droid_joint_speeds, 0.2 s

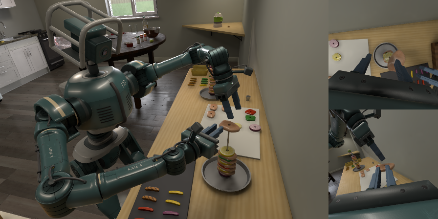R joints 81 30 -85 89 -12 23 -85, 532 81 284, 16 99 -3, 99 -16 -1, 14. L joints 112 43 -92 94 -89 88 51, 542 205 293, 36 0 -93, 0 -100 0, 66. Torso joints 378. Base. Camera 764 -464 704, -56 67 -50, 80 60 -9

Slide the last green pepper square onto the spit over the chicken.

[0.14, -0.56, -0.16, -0.42, 0.26, -0.16, -0.18, 0.87, 0.17, 0.34, -0.23, 0.13, -0.12, 0.03, 0.43, 0.40, -0.007, 0.000, 0.000, 0.00]
